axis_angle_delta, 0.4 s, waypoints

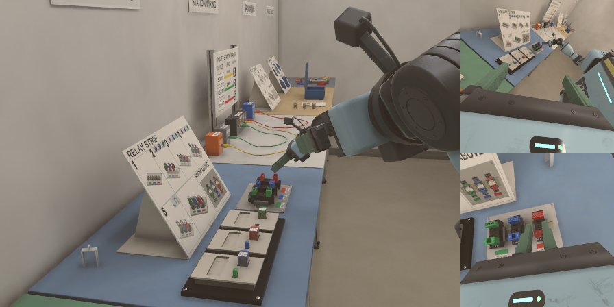R 397 -713 87, 69 -18 -70, -24 -97 1, 20. L 417 179 425, 9 -94 -34, -94 -19 29, 110. Base. Camera 565 683 542, -1 -96 -28, -100 2 -3

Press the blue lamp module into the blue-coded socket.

right position: 1.8 6.4 1.8; rotation: -0.01 0.04 1.00 12.7; gripper: 2.8
left position: 0.0 0.0 0.0
base: 0.0 0.0 0.0
